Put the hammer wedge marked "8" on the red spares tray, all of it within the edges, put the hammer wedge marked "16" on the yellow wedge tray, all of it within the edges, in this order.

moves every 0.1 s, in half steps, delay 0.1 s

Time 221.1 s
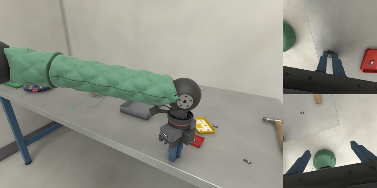C524 R595540292500600500584500445110e615503168 L531598343500600500577500564015e405525349

L503458507e514486497
R496494499 L513444516e526476497
Re498508513 L526442532
L540448549
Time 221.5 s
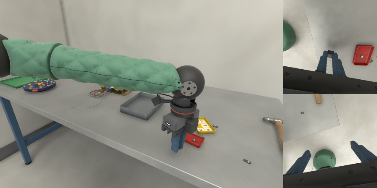C524 R595541292500600500584500445110e615503168 L534590346500600500577500564015e407520349

L550454562
L551478564
L553486567
L553492567
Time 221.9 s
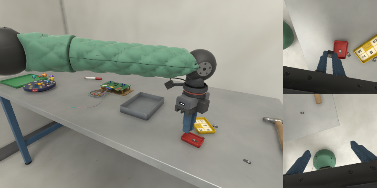C524 R595540293500600500584500445110e615503169 L547582362500600499577501564015e421518346

L553502567e590512469
L555512567e599516461
L553522565e608530455
L548530560e608538449
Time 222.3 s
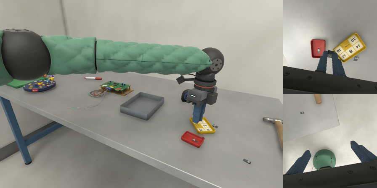C524 R595540292500600500584500445110e615503168 L560585376500600499577501564015e438519339

L540536551e601538444
L527534538
L514526522
L504516509
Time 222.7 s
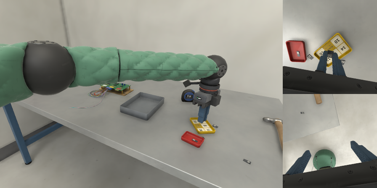C524 R595540292500600500584500446110e615502168 L567593385500600500577500564015e451524331

L501506504
hold
L496498499
hold
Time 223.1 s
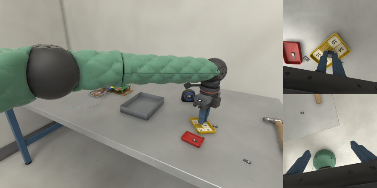C524 R595540292500600500584500445110e615502168 L568594386500600500577500564015e452525331

hold
hold
L495496497
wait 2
L496500499
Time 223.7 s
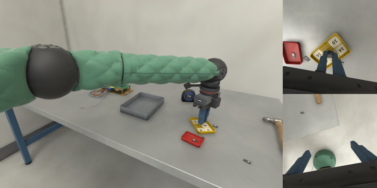C524 R595540292500600500584500445110e615502168 L568594386500600500577500564015e452525331

L498506498500502500500
L498510498
L497510496
L497508496
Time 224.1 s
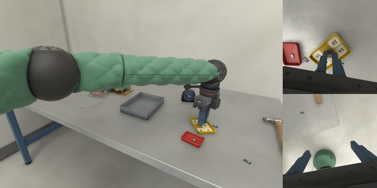C524 R595540292500600500584500445110e615502168 L568595386500600500577500563015e453526330

L497506496
hold
L495498497500500500510
L496498499500500500508
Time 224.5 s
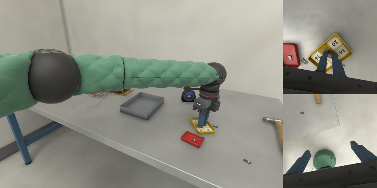C524 R595540292500600500584500445110e615502168 L568597386500600500577500563015e453527330

hold
hold
hold
hold
L495484497
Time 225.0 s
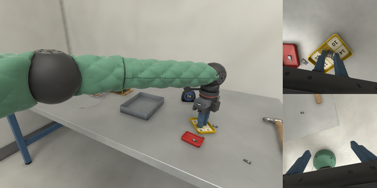C524 R595540292500600500584500445110e615502168 L568598386500600500578500563023e453527330

L495468497
L493446495
L488432490500500498527e507472497
L478422482e489468508
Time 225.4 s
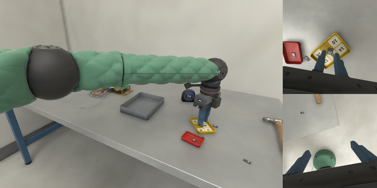C524 R595540292500600500584500446110e615502168 L567590385500600500578500563023e450522332

L471424477500500500500e486472511
L471444477
L478460480
L487482486
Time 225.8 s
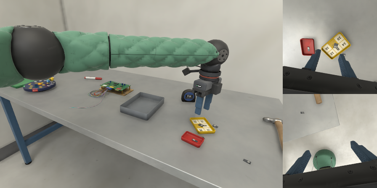C524 R595540292500600500584500445110e615503168 L562576381500600501578499563050e441515337

L493492495
hold
hold
hold
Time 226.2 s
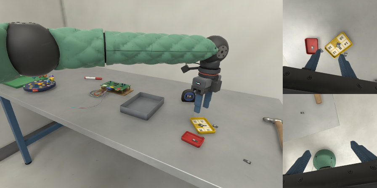C524 R595540292500600500584500445110e615503168 L561575380500600500577500563050e440515338

hold
hold
hold
L498496498
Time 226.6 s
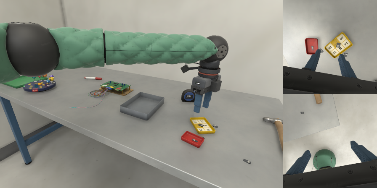C524 R595540292500600500584500446110e615503168 L561575380500600500577500563050e440515338

hold
hold
hold
hold
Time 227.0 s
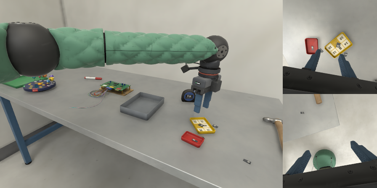C524 R595540292500600500584500445110e615503168 L561575380500600500578500563050e440515338

done
